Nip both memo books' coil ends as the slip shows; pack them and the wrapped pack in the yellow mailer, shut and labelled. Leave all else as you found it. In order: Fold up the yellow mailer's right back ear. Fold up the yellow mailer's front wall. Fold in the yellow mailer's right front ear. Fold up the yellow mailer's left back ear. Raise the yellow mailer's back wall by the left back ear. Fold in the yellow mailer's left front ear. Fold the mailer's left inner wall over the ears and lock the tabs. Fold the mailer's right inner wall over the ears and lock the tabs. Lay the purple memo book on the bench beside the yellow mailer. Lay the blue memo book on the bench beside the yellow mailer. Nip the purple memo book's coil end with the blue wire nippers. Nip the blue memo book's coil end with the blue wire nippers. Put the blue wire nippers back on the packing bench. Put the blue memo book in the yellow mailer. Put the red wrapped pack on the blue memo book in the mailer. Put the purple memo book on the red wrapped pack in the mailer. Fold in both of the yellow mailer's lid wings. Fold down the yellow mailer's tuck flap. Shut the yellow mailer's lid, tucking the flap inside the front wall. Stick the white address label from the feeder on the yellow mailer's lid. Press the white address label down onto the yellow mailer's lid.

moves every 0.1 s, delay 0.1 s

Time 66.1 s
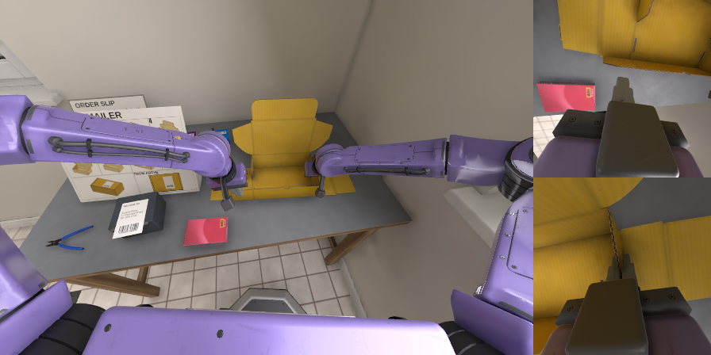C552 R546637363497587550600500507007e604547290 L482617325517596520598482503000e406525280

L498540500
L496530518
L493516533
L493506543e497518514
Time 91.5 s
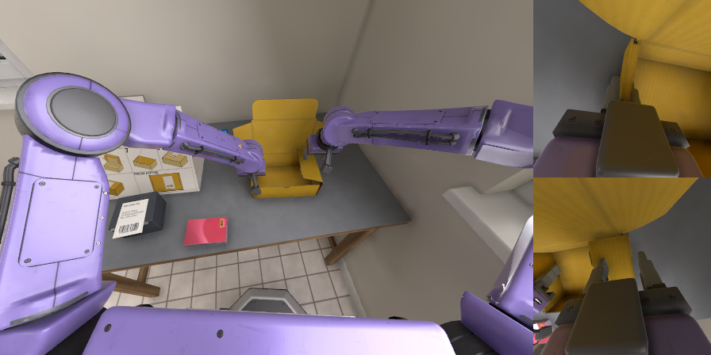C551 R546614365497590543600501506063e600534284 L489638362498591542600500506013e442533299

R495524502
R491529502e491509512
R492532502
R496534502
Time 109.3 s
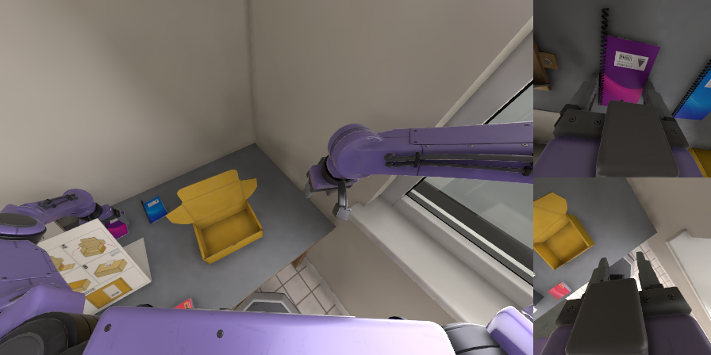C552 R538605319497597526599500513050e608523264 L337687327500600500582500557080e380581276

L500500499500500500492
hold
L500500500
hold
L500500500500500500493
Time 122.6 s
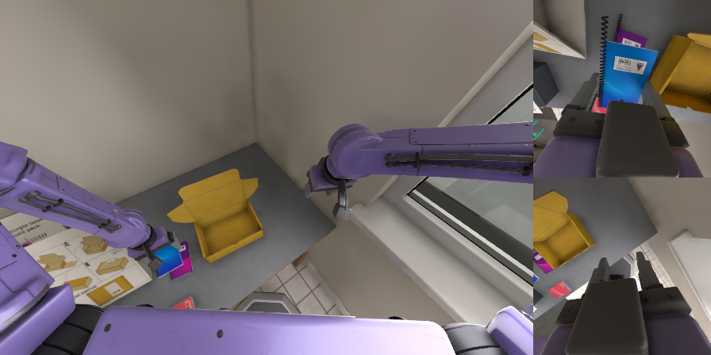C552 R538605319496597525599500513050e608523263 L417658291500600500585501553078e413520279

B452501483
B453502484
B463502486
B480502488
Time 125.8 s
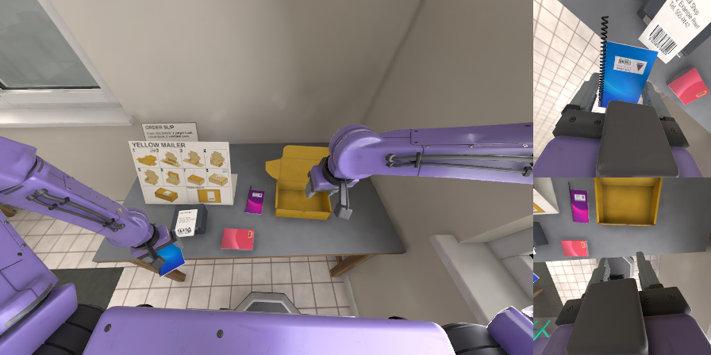C552 R540606320497597525599500513050e609523264 L421658294500600500586500551078e415520280

R536523507492500499500 L565503529500513500500e530508522
R536523507493501499500 L567504528500514499500e526511520
R534522506493501499500 L566505524500514499500e525513520
R532521505493501499500 L566507520501514499500e530515520
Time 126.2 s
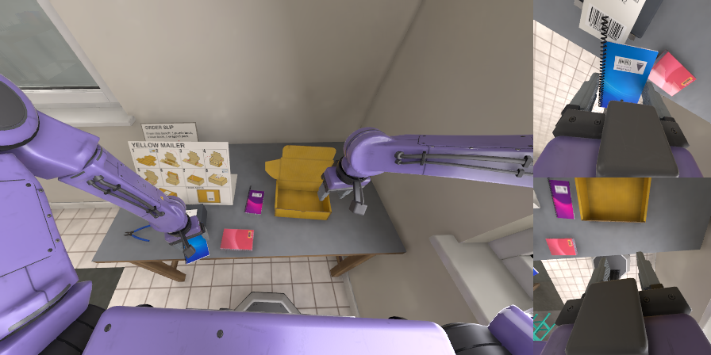C552 R551613322498599516599500513050e613529264 L441659303499600500593501537078e425522287

R533521505493500499500 L567508517501514499500e532516520
R534522506493500499500 L569509515501515499500
R536522506493500499500e511518501 L570509513500515499500
R535522506493500499500e510517502 L569510512500515499500
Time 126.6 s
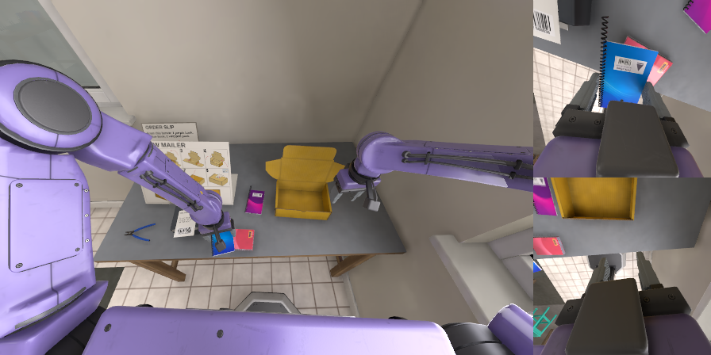C552 R563621324499600508599500513050e619535264 L464662309499600500598501521078e437528295

R532520506493500499500e508516502 L568510512500514499500
R522514504495500499500e504510503 L568511512500514499500
Re502506502 L568513511500514499500
L566518510500515500500
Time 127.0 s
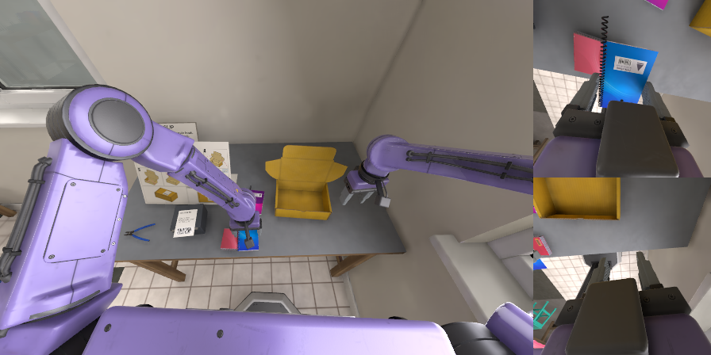C552 R573627326499600500599501513050e622540264 L488666313500600500600500504078e447536300

L562526509501514500500
L549539507501513499500
L535549505501510499500e530551507
L519543502e518541505
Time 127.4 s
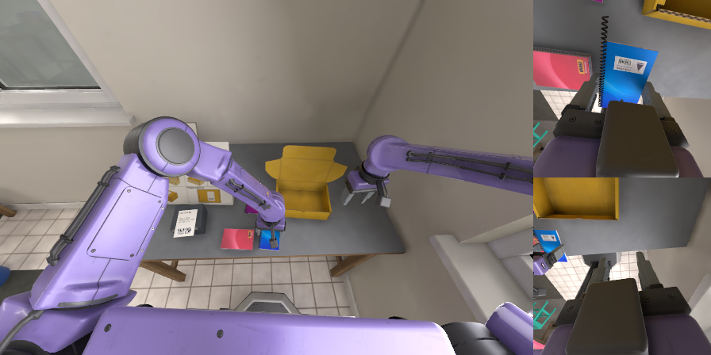C552 R573627326500600500599500513050e622541265 L508676316499600500599501488078e460550304

L507529501501503499500
L500516501
L498510501e500510502
L499507500e498508502
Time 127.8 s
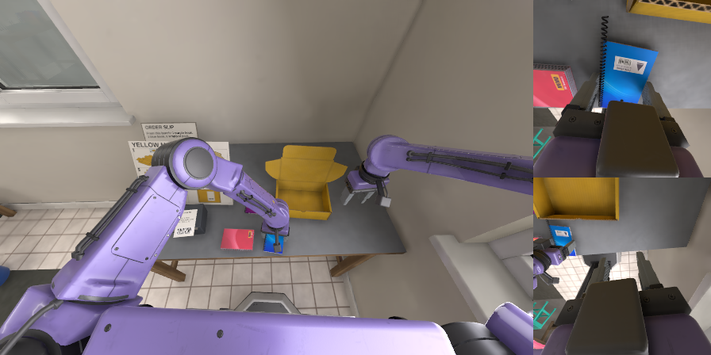C552 R573627326500600500599500513050e622541264 L511686316500600500599500484078e465561305

L500504501500500500510e497506502
L500501501500500500509
L500500500
hold
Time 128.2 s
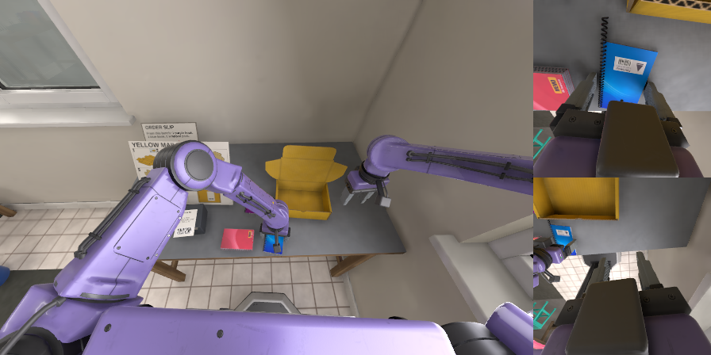C552 R573627326500600500599500513050e622541264 L511687316500600500599500484087e464563306

hold
hold
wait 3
L492481500500496500500
L483463501501492500500
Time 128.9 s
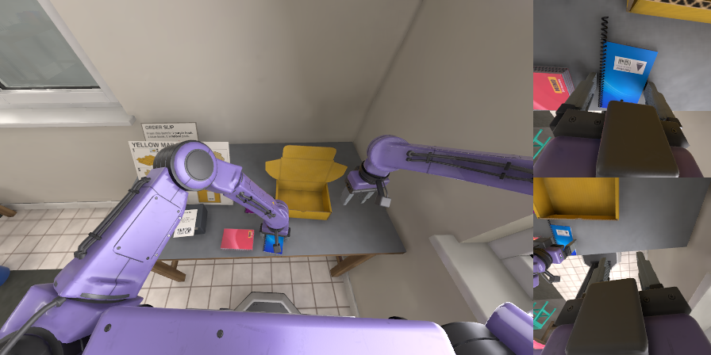C552 R573627326500600500599500513050e622541264 L511687316500600500599500484087e464563306

L468453502502486500500e477448494
L455458502503482500497e473449491
L444465502503479500500
L440470503503477501500
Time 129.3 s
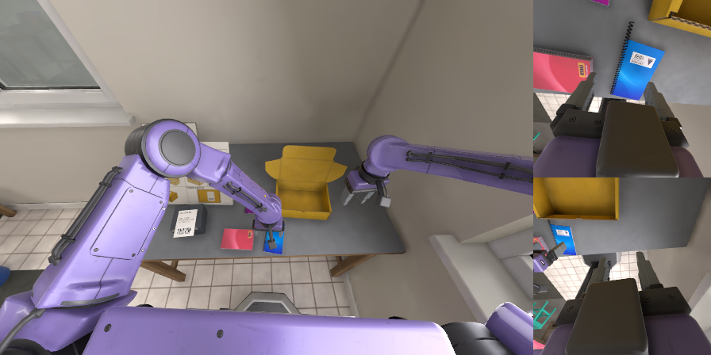C552 R573627326500600500599500513050e622541265 L502675317500600503600500497084e458549304

L438473503503477501500
L437475503503477501500e474464483
L437477503503477501500
L437479503502477502500
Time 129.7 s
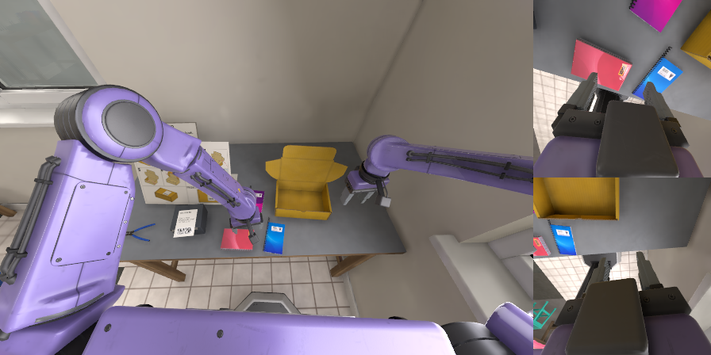C552 R573627326500600500599500513050e622541264 L482665318499600507597499523084e450534298

L437483503502477502500
L437485503502477502497e476481485
L437489503503477502500e478485486
L437491502503477503500e479488488
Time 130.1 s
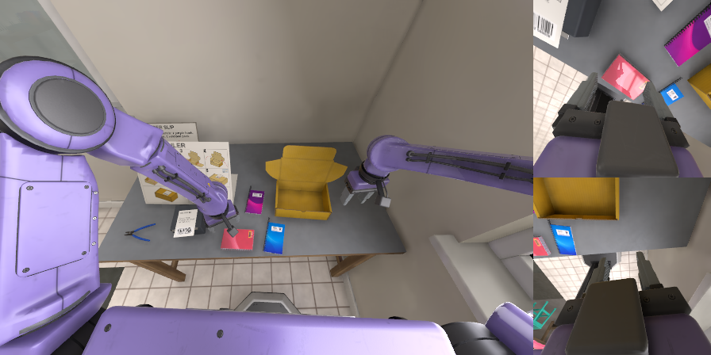C552 R573627326500600500599500513050e622541265 L461658319496600509587500548081e442525293

L437494502502477503500
L437495502502477503500
L437497502502477503500
L437497502502477504497
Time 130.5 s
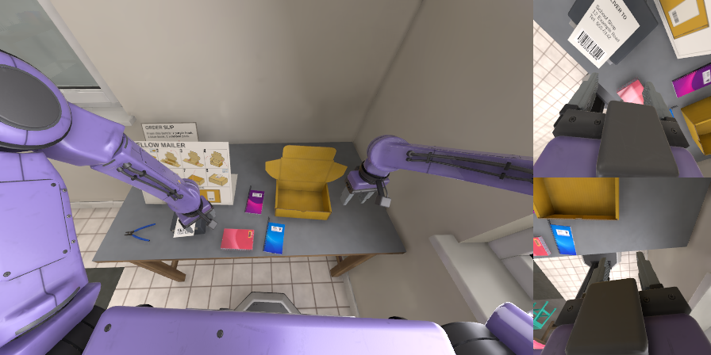C552 R573627326500600500599500513050e622541265 L439656320491599510571500570081e433522289

L437497503502477504500e476501494
L438498503502477504500e472503494
L437503502502477503500
L437508501501477504500
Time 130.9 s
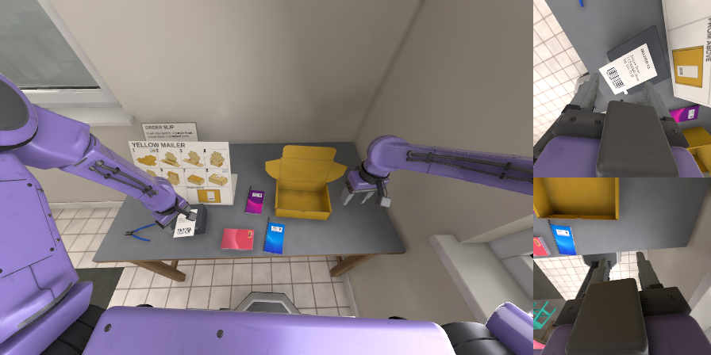C552 R573627326499600500599501513050e622541264 L418655321485598509550500587078e424522287

L437515501501477504500
L437519502501477504500
L438524502501478504500e473528511
L439528502501478504500
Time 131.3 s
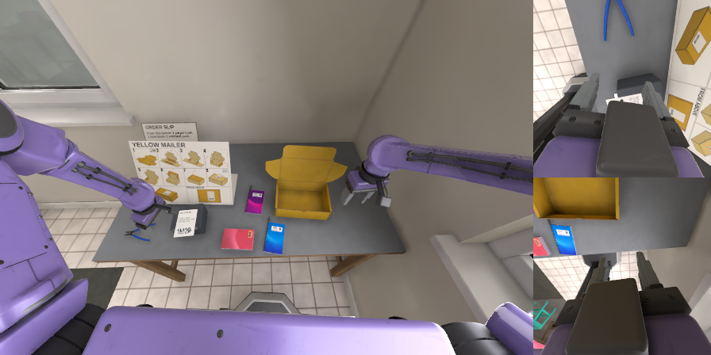C552 R573627326500600500599500513050e622541264 L397659321479598505524500597078e416527288

L442532501500480504500
L447532500500483503500
L465523501500490502500
L482512501501495501500
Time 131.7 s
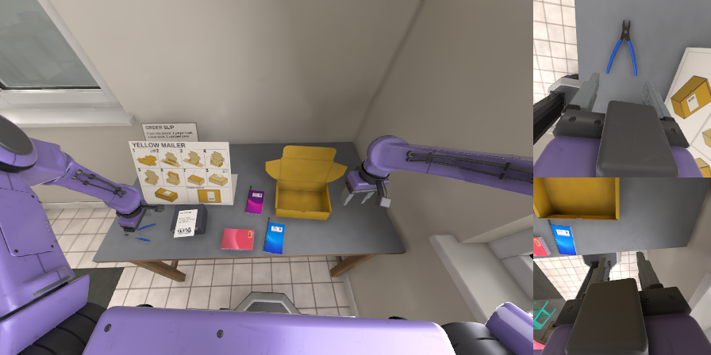C552 R573627326500600500599500513050e622541265 L377669321475597499500501600078e406539291

hold
hold
hold
hold
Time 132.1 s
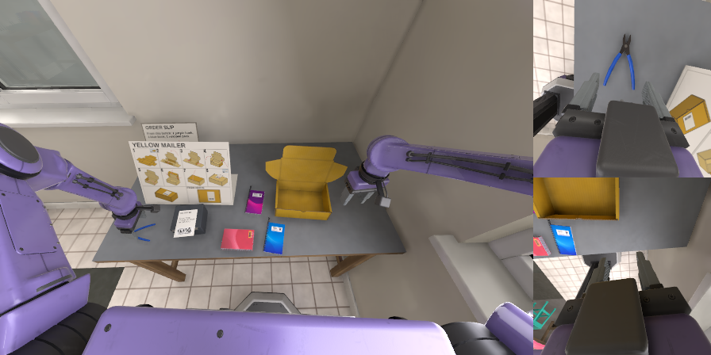C552 R573627326500600500599500513050e622541265 L372672321474597499495500600078e403543292

hold
hold
hold
L502499500
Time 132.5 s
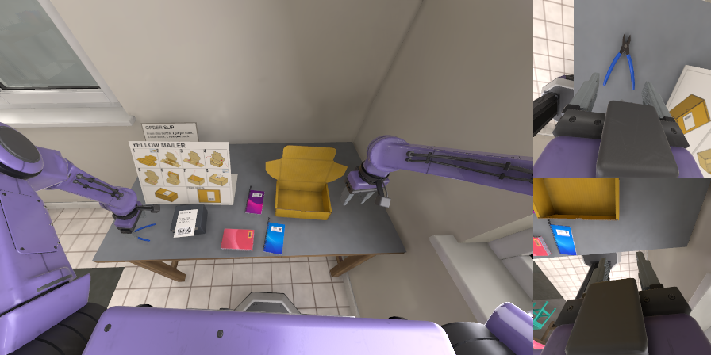C552 R573627326500600500599500513050e622541264 L372672321474597499496500600078e404543292

hold
hold
hold
L496520500500499500500
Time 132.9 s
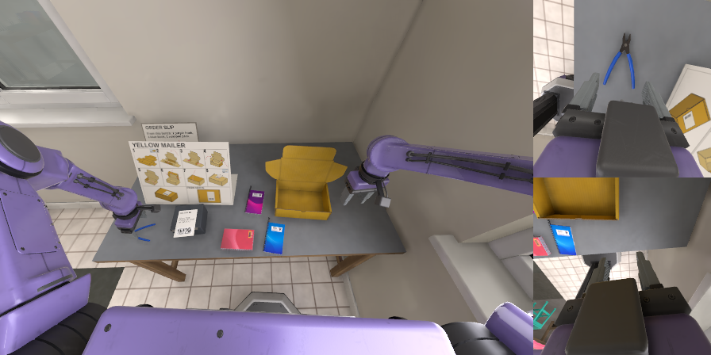C552 R573627326500600500599500513050e622541265 L372672322474597499496500600078e404543292

L492538499500497500500e494535512
L491546498e495542514
L494538500e497534510
L498522500e501520507
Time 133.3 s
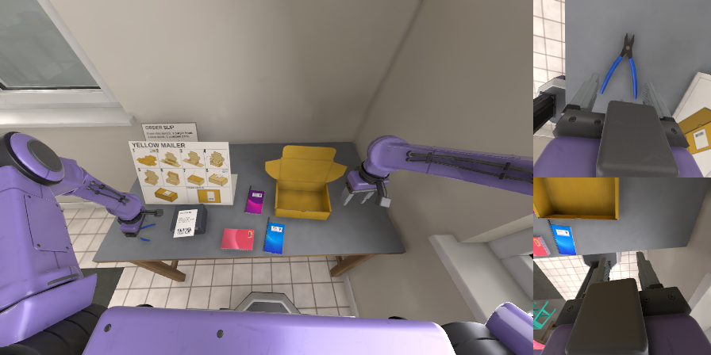C552 R573627326500600500599500513050e622541264 L370683321474597498493501600078e402551295

Le500509503
hold
L500502499500500500491
L500502500
